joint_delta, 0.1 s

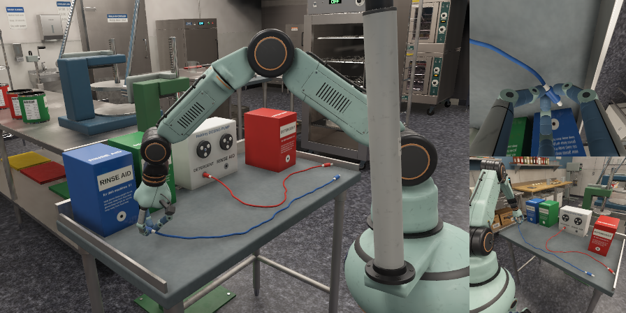R joints -37 40 87 -19 37 -1, 497 347 63, 23 2 -97, 60 78 16, 10, tips 0 -13 144, 15 10 146, -9 1 142. Torso joints 279. Base. Camera -312 860 576, 65 -69 -32, -73 -68 -3

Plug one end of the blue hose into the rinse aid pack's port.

R525551428463489688490t500510494i481488489m512497493 B500500500
